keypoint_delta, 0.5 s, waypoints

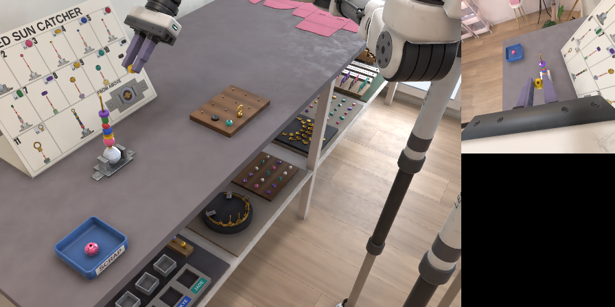R -197 464 828, -43 67 -61, -81 1 58, 18. Camera 696, 2 65 76, 100 -3 0

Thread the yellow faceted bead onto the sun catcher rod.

R444496441483500512513499490
